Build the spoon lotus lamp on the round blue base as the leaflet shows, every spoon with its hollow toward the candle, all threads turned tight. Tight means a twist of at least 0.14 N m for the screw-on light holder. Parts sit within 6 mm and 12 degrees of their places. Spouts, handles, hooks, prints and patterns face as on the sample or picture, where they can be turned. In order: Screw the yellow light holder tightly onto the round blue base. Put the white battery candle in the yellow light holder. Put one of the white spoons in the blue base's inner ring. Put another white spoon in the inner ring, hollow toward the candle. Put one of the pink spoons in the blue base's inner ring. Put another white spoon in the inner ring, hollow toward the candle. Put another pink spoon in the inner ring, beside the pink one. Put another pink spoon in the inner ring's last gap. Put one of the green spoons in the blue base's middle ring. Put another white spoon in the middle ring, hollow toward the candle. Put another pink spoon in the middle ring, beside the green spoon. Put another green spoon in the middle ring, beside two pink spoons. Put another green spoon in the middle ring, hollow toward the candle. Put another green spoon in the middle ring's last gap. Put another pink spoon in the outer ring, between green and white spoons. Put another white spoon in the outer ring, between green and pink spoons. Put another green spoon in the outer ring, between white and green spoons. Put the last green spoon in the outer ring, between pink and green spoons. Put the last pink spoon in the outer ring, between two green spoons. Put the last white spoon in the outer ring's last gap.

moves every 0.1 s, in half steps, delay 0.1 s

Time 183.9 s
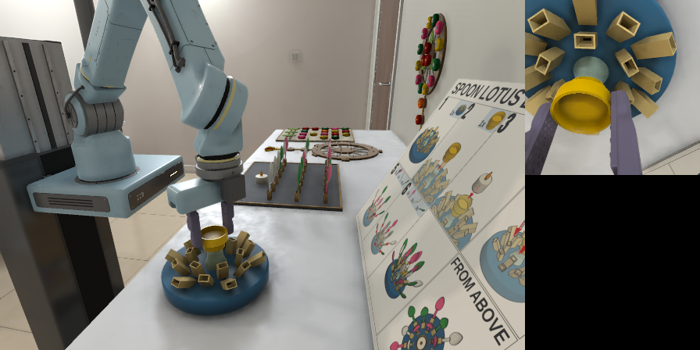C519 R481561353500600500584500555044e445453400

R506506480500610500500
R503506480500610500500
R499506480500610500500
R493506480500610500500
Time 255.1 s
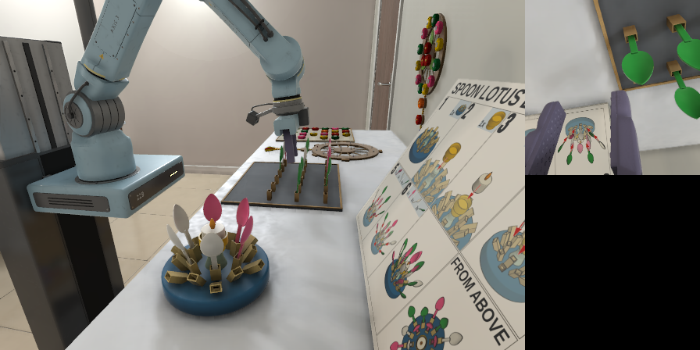C519 R514548415512599497522500598040e446444421

R515522540
R508518518
hold
hold
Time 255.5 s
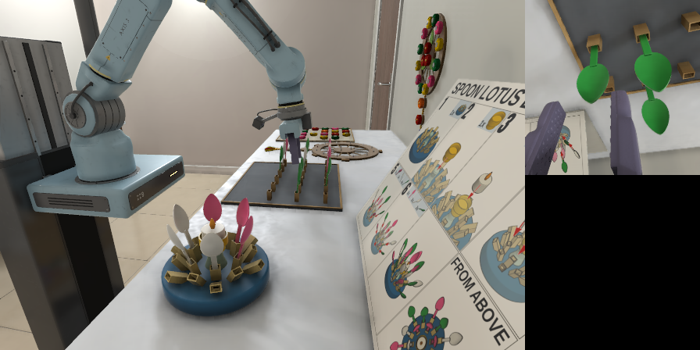C519 R517551424512599497522500598040e450446426

hold
hold
hold
R502510500500498498500
R504526498
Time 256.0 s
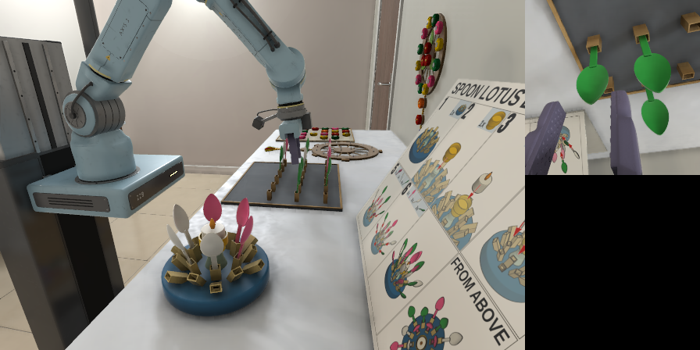C519 R517552424513599497522500598040e450446426

R508550496
R508566498
R506558496
R504534496500500500490
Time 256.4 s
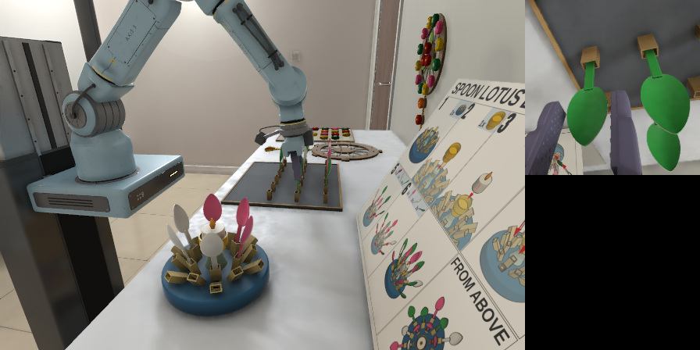C519 R518563423513599497521500598040e456451426

R502514496
R500504496
hold
hold
